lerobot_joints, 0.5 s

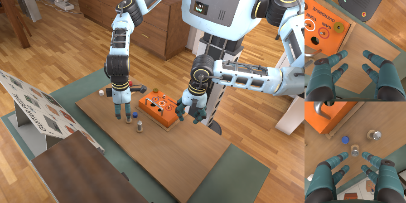R joints 67 8 -79 55 68 -83 -5, 554 -47 86, -2 2 -100, 64 77 0, 30, tips 18 -23 131, 19 23 131, -19 23 131, -19 -23 131. L joints 59 48 -78 114 68 -87 4, 404 161 110, -2 -1 -100, -50 87 0, 34, tips 19 25 131, 19 -25 131, -19 -25 131, -19 25 131. Torso joints 706. Base. Camera 875 367 665, -54 -46 -71, -68 73 5
{"right_j1.pos": 67.4, "right_j2.pos": 8.2, "right_j3.pos": -78.6, "right_j4.pos": 54.7, "right_j5.pos": 68.5, "right_j6.pos": -83.3, "right_j7.pos": -4.6, "right_grip.pos": 27, "right_thumb_x.pos": 18.4, "right_thumb_y.pos": -23.2, "right_thumb_z.pos": 131.4, "right_index_x.pos": 18.6, "right_index_y.pos": 22.8, "right_index_z.pos": 131.1, "right_middle_x.pos": -18.6, "right_middle_y.pos": 22.9, "right_middle_z.pos": 131.3, "right_ring_x.pos": -18.6, "right_ring_y.pos": -22.6, "right_ring_z.pos": 130.9, "left_j1.pos": 59.5, "left_j2.pos": 48.4, "left_j3.pos": -78.3, "left_j4.pos": 113.7, "left_j5.pos": 68.2, "left_j6.pos": -87.4, "left_j7.pos": 3.6, "left_grip.pos": 30, "left_thumb_x.pos": 18.9, "left_thumb_y.pos": 24.7, "left_thumb_z.pos": 131.3, "left_index_x.pos": 18.6, "left_index_y.pos": -25.1, "left_index_z.pos": 130.8, "left_middle_x.pos": -18.6, "left_middle_y.pos": -25.4, "left_middle_z.pos": 131.0, "left_ring_x.pos": -18.6, "left_ring_y.pos": 25.1, "left_ring_z.pos": 130.5, "t1.pos": 705.9, "forward.pos": 0.0, "left.pos": 0.0, "turn_left.pos": 0.0}

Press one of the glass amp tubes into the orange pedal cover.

{"right_j1.pos": 66.5, "right_j2.pos": 7.7, "right_j3.pos": -78.9, "right_j4.pos": 53.3, "right_j5.pos": 67.9, "right_j6.pos": -82.0, "right_j7.pos": -5.2, "right_grip.pos": 17, "right_thumb_x.pos": 18.4, "right_thumb_y.pos": -17.2, "right_thumb_z.pos": 131.4, "right_index_x.pos": 18.6, "right_index_y.pos": 17.8, "right_index_z.pos": 131.1, "right_middle_x.pos": -18.6, "right_middle_y.pos": 16.9, "right_middle_z.pos": 131.3, "right_ring_x.pos": -18.6, "right_ring_y.pos": -17.6, "right_ring_z.pos": 130.9, "left_j1.pos": 59.5, "left_j2.pos": 48.4, "left_j3.pos": -78.3, "left_j4.pos": 113.7, "left_j5.pos": 68.1, "left_j6.pos": -87.4, "left_j7.pos": 3.6, "left_grip.pos": 30, "left_thumb_x.pos": 18.9, "left_thumb_y.pos": 24.9, "left_thumb_z.pos": 131.3, "left_index_x.pos": 18.6, "left_index_y.pos": -24.9, "left_index_z.pos": 130.8, "left_middle_x.pos": -18.6, "left_middle_y.pos": -25.8, "left_middle_z.pos": 131.0, "left_ring_x.pos": -18.6, "left_ring_y.pos": 25.2, "left_ring_z.pos": 130.5, "t1.pos": 705.9, "forward.pos": -0.1, "left.pos": 0.2, "turn_left.pos": 0.0}
